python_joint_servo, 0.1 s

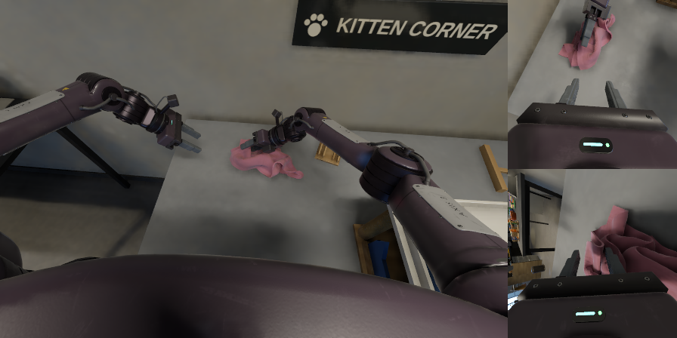R joints 62 6 -82 35 -45 23 94, 613 75 78, 8 74 -66, 38 -64 -67, 48. L joints 73 65 -87 91 -52 22 43, 533 237 191, 16 -60 -79, -97 -26 0, 50. Torso joints 788. Base. Camera 125 9 723, 52 5 -85, 10 -100 0
right.servo_j([1.079, 0.097, -1.433, 0.609, -0.780, 0.404, 1.646])
right.gripper.move(0.048)
left.servo_j([1.282, 1.128, -1.520, 1.582, -0.915, 0.376, 0.758])
left.gripper.move(0.050)
torso.move(0.788)
base.move(0.000, 0.000, 0.000)

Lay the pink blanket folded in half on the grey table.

right.servo_j([1.080, 0.055, -1.451, 0.544, -0.768, 0.428, 1.639])
